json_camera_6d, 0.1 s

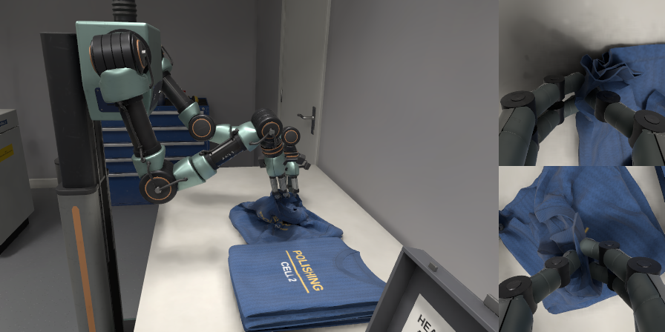R 99 77 1060, 23 79 57, -14 61 -78, 0, tips 0 -9 146, 12 6 148, -12 12 145. L 156 121 1347, 4 99 16, 32 14 -94, 0, tips 0 9 146, 12 -5 147, -12 -6 147. Base. Camera 559, 2 -95 -31
{"right": {"position": [0.099, 0.077, 1.060], "rotation": [0.962, -0.099, -0.256, -0.145, 0.610, -0.779], "gripper": 0.000, "thumb": [0.000, -0.009, 0.146], "index": [0.012, 0.006, 0.148], "middle": [-0.012, 0.012, 0.145]}, "left": {"position": [0.156, 0.121, 1.347], "rotation": [0.947, -0.087, 0.310, 0.320, 0.139, -0.937], "gripper": 0.000, "thumb": [0.000, 0.009, 0.146], "index": [0.012, -0.005, 0.147], "middle": [-0.012, -0.006, 0.147]}, "base": [0.000, 0.000, 0.000]}

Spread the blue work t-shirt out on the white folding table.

{"right": {"position": [0.100, 0.064, 1.056], "rotation": [0.961, -0.099, -0.257, -0.145, 0.609, -0.779], "gripper": 0.000, "thumb": [0.000, 0.021, 0.128], "index": [0.012, -0.021, 0.134], "middle": [-0.012, -0.007, 0.137]}, "left": {"position": [0.156, 0.108, 1.343], "rotation": [0.947, -0.087, 0.310, 0.320, 0.139, -0.937], "gripper": 0.000, "thumb": [0.000, -0.020, 0.128], "index": [0.012, 0.018, 0.134], "middle": [-0.012, 0.017, 0.134]}, "base": [0.000, 0.000, -0.001]}
